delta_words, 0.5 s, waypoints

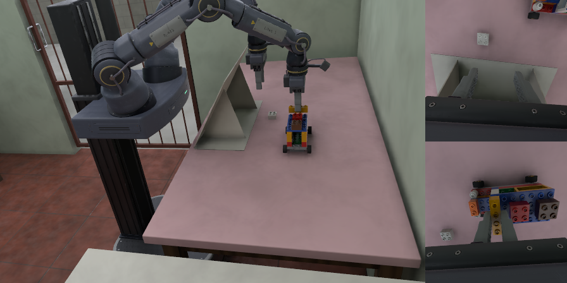R 222 546 1111, 0 100 0, -25 0 -97, 14. L 113 505 1271, 0 100 0, -24 0 -97, 60. Base. Camera 1417, -7 50 86, 99 14 0

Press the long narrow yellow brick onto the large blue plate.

R left 1 down 1 near 2 close 14 L down 1 near 2 B500500500
